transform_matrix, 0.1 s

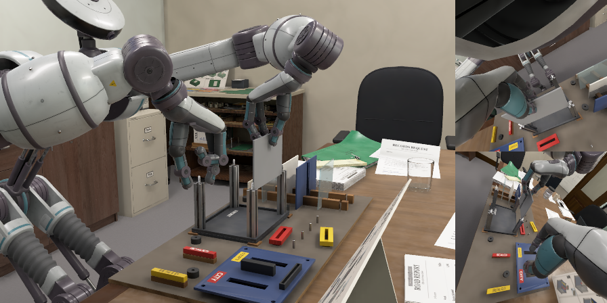R 701 -315 965, -1 0 -100, 47 88 -1, 17, tips 22 32 153, 23 84 155, 9 54 92. L 727 -18 992, -4 3 -100, 100 5 -4, 1, tips 21 -48 154, 35 -68 156, 9 -70 154. Base. Camera 1177 -1154 1223, -43 88 -21, 90 44 -1
right matrix: -0.883 0.469 -0.009 0.701 0.469 0.883 -0.004 -0.315 0.006 -0.008 -1.000 0.965; gripper: 0.017; thumb: 0.022 0.032 0.153; index: 0.023 0.084 0.155; middle: 0.009 0.054 0.092
left matrix: -0.045 0.998 -0.037 0.727 0.998 0.046 0.033 -0.018 0.035 -0.035 -0.999 0.992; gripper: 0.001; thumb: 0.021 -0.048 0.154; index: 0.035 -0.068 0.156; middle: 0.009 -0.070 0.154
base: 0.000 0.000 0.000

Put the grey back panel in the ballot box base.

left matrix: -0.045 0.998 -0.037 0.727 0.998 0.046 0.042 -0.019 0.043 -0.035 -0.998 0.987; gripper: 0.000; thumb: 0.024 -0.054 0.152; index: 0.034 -0.063 0.154; middle: 0.008 -0.067 0.153
